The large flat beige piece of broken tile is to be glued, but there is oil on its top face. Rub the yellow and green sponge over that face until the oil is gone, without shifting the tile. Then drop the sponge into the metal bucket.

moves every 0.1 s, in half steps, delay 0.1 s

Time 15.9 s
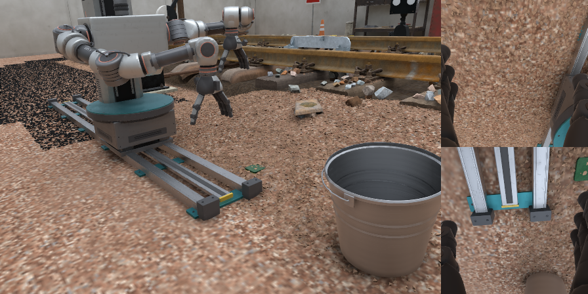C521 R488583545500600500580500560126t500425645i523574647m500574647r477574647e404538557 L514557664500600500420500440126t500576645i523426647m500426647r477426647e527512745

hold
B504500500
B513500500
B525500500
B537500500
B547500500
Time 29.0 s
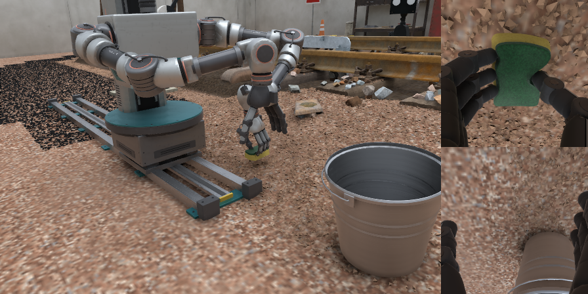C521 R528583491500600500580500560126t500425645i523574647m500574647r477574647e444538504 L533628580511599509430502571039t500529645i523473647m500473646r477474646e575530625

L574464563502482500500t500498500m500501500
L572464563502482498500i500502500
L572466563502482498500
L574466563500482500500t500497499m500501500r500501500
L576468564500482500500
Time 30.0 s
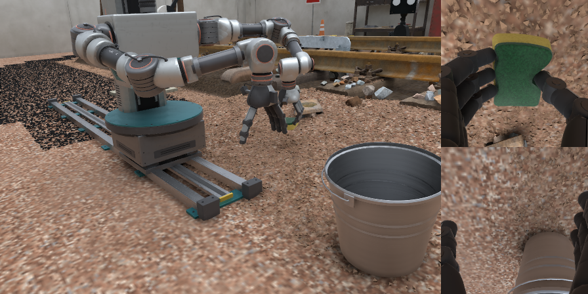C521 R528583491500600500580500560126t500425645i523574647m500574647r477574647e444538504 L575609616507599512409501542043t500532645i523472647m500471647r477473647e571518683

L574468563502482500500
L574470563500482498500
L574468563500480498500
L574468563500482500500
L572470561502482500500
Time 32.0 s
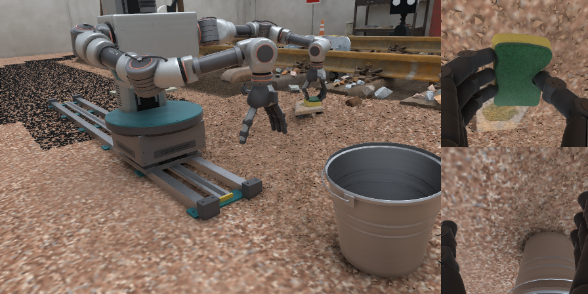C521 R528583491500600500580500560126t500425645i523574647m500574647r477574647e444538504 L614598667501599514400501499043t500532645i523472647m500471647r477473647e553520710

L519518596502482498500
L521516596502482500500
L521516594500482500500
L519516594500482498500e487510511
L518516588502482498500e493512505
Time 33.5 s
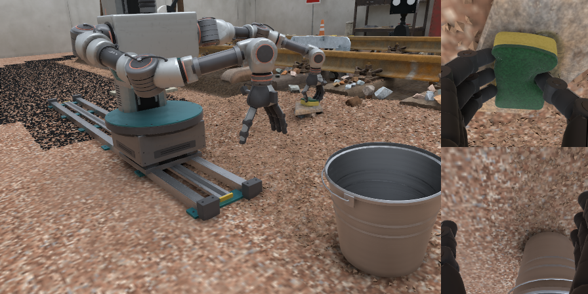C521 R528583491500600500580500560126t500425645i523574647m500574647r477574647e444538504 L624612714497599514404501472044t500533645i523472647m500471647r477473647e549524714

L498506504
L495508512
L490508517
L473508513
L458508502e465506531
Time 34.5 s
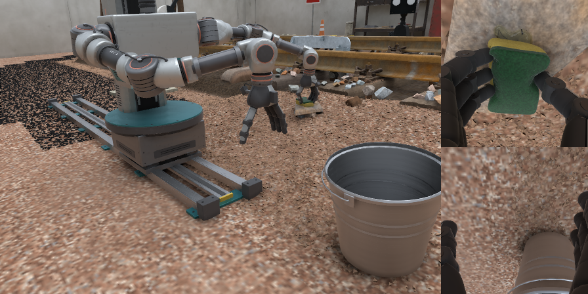C521 R528583492500600500580500560126t500425645i523574647m500574647r477574647e444538504 L616613710498599515404502472045t500532645i523470647m500469647r477471647e542524720

L565504492
L569504513
L566502528
L548502541
L526500547
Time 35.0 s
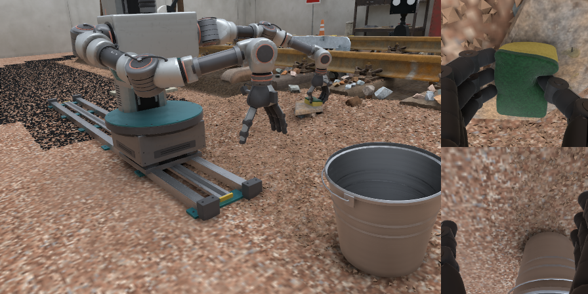C521 R528583491500600500580500560126t500425645i523574647m500574647r477574647e444538504 L632613712496599514404500472045t500535646i523473647m500472647r477474647e557523706

L496502546
L468506537e472496540
L444508521e448490561
L429506507e433492570
L429504487
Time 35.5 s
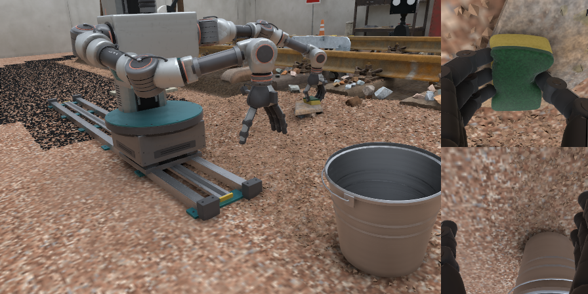C521 R528583491500600500580500560126t500425645i523574647m500574647r477574647e444538504 L626613721498599514404502472045t500532645i523470647m500470647r477471647e554521710

L435504470
L452504457
L475504451
L504504454
L530504461
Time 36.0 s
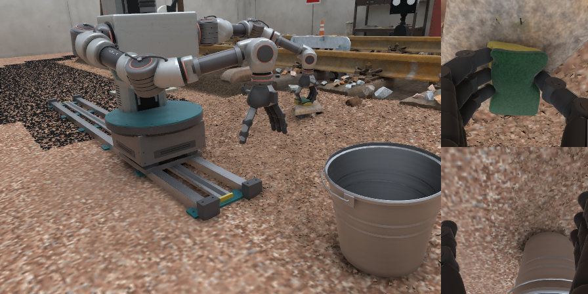C521 R528583491500600500580500560126t500425645i523574647m500574647r477574647e444538504 L615613712498599515404503472045t500532645i523470647m500469647r477471647e543518720

L553504475
L567504492
L569504511
L564504526
L545502538
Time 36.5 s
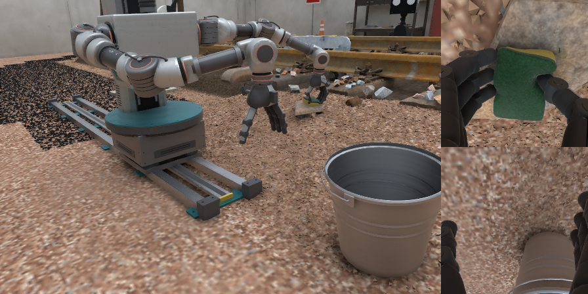C521 R528583491500600500580500560126t500425645i523574647m500574647r477574647e444538504 L630613711496599514404500472046t500535646i523473647m500471647r477473647e555520708

L524502542
L498504542e493512505
L474506538
L448508523
L431506511
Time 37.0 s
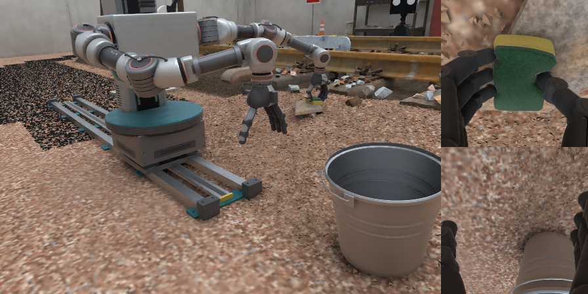C521 R527583491500600500580500560126t500425645i523574647m500574647r477574647e444538504 L631613720498599514404502472045t500533646i523472647m500471647r477472647e558522705

L429504491
L430504473
L448504459
L468504453
L483504464
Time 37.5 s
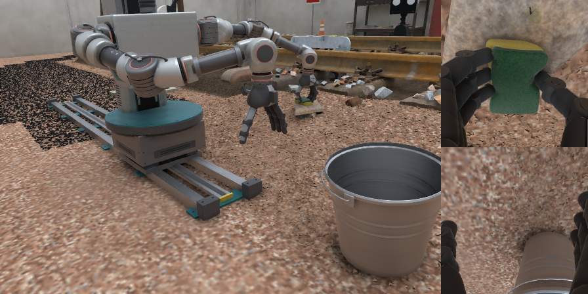C521 R528583491500600500580500560126t500425645i523574647m500574647r477574647e444538504 L615613715499599515404503472045t500532645i523470647m500469647r477471647e543519720

L494504483
hold
hold
L490482483
L479458466
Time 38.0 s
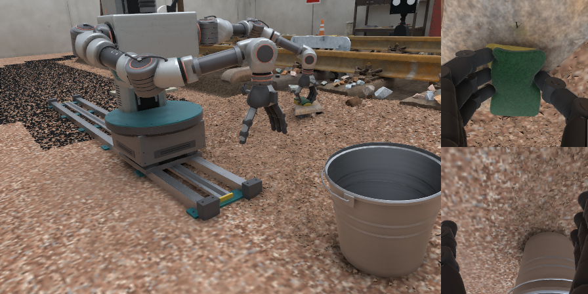C521 R528583491500600500580500560126t500425645i523574647m500574647r477574647e444538504 L614612712498599515404502472045t500532645i523470647m500469647r477471647e543518720

L472438453
L467426447500498502500
L462426436500492502500
L457430428500484502500e483488510
L453436425500480502500e485492509
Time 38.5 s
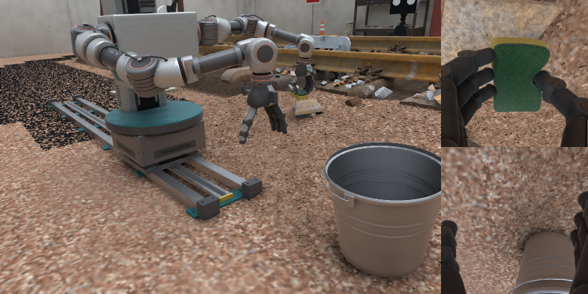C521 R528583491500600500580500560126t500425645i523574647m500574647r477574647e444538504 L604594697497599515405502468044t500532646i523472647m500471647r477472647e537512725

L451440423500480502500e491494505
L451442421500480502500e502492498
L453442421500480502500e509496495
L453442421500480502500e513502493
L453444423500480502500
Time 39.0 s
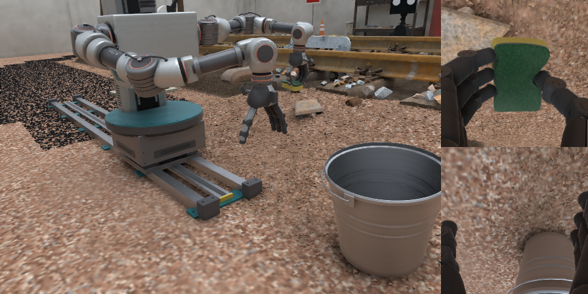C521 R528583491500600500580500560126t500425645i523574647m500574647r477574647e444538504 L591578675495599514413502451044t500532646i523472647m500471647r477472647e535510726

L458452432500484502500
L467462447500486502500
L483478470
hold
hold
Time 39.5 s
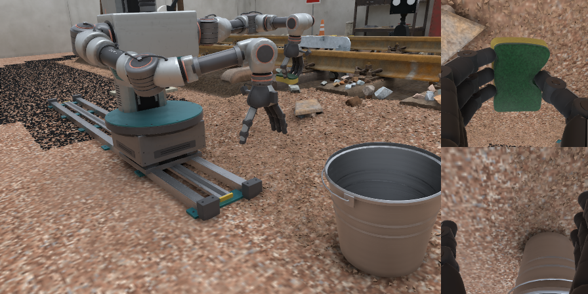C521 R528583491500600500580500560126t500425645i523574647m500574647r477574647e444537504 L582567662493599513420502441044t500532646i523472647m500471647r477472647e540510723

hold
L513516515500504500500
L527532535500508500500
L541546550498512500500
L549556557498516500500
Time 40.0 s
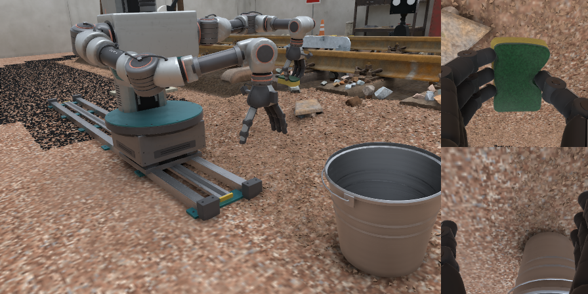C521 R528583491500600500580500560126t500425645i523574647m500574647r477574647e444537504 L587572667493599513417501444044t500532646i523472647m500471647r477472647e539510723

L554562563500518500500e498504502
L556564566500518498500e504512498
L556564566500518498500e509510495
L554562565500518498500e513504491
L554562565500518498500e517512490
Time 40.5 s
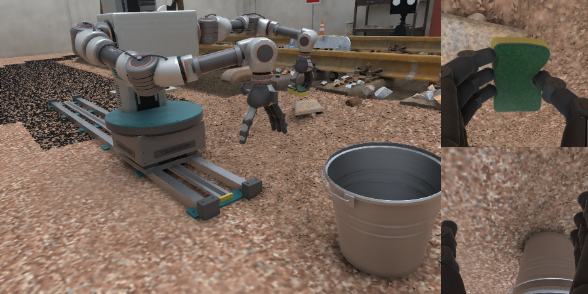C521 R528583491500600500580500560126t500425645i523574647m500574647r477574647e444537504 L602590685494599514409500458044t500532646i523472647m500471647r477472647e539511723

L554560563500518498500e519514486
L547554553500516498500
L536548542500512498500
L525540531500506496500
L518538522
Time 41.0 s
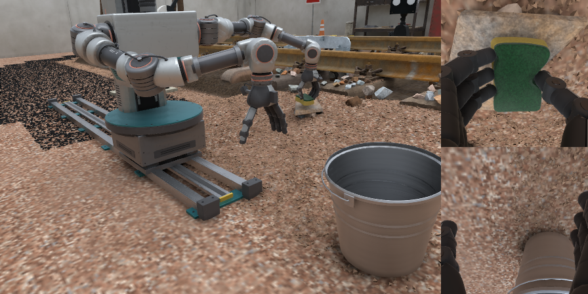C521 R528583491500600500580500560126t500425645i523574647m500574647r477574647e444537504 L614605699496599514404500471044t500532646i523472647m500471647r477472647e545514719

L515536515
L511534509
L497522492
L488512477
L504508474
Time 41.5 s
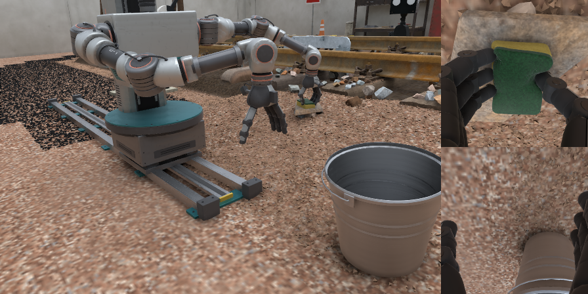C521 R528583491500600500580500560126t500425645i523574647m500574647r477574647e444537504 L616612701497599515404502471044t500533646i523472647m500470647r477472647e549515715

L524506482
L528506501
L524504518
L509504533
L492504541e485504515
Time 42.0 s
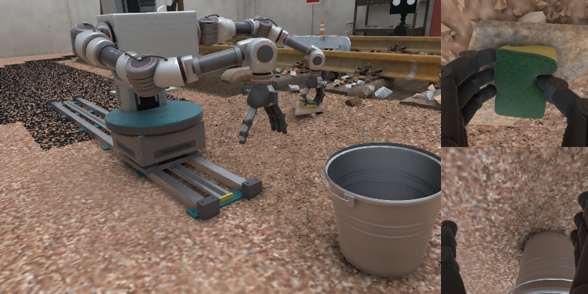C521 R528583491500600500580500560126t500425645i523574647m500574647r477574647e444537504 L621613701497599514404501472045t500535646i523473647m500472647r477473647e552516712

L478504536e471500525
L468504523e469496527
L466504503
L472506479
L488506463
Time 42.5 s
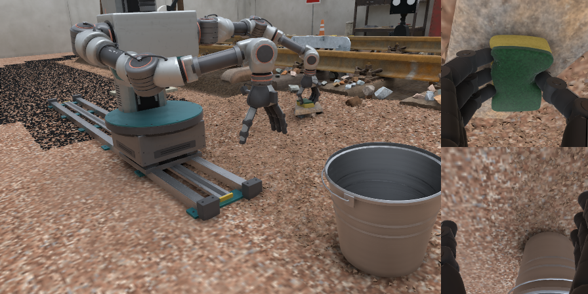C521 R528583491500600500580500560126t500425645i523574647m500574647r477574647e444537504 L615613706498599514404502471045t500532645i523470647m500470647r477471647e546516717

L504504456
L520504462
L530504477
L530504499
L524504520
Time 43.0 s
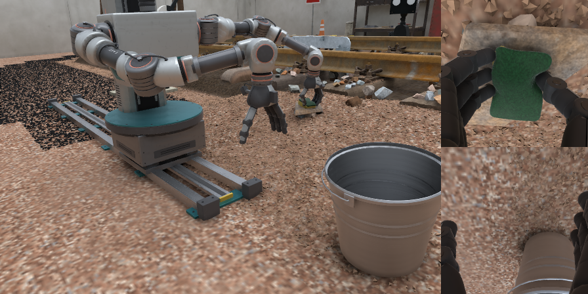C521 R528583491500600500580500560126t500425645i523574647m500574647r477574647e444537504 L619613699497599515404502471045t500533646i523472647m500470647r477471647e551516714

L509504533
L492502541
L476502536e478502524
L468504521
L466506501
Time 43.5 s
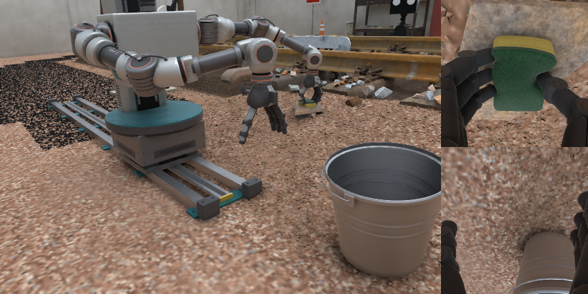C521 R527583491500600500580500560126t500425645i523574647m500574647r477574647e444537504 L618613706498599514404502472045t500534646i523472647m500471647r477472647e549516715

L471504483
L483504484
hold
L494504497
hold
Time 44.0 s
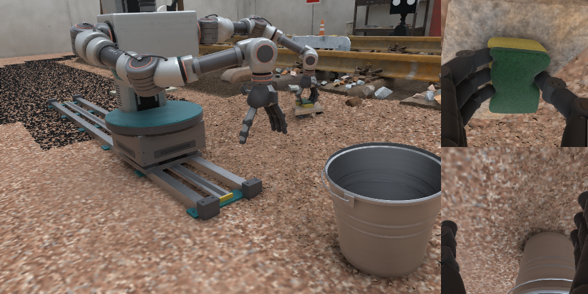C521 R528583491500600500580500560126t500425645i523574647m500574647r477574647e444537504 L614613705498599514404502471045t500532646i523470647m500469647r477471647e546515718

L494500497
L489484487
L480462476
L473440465
L468428455500498502500e474486520
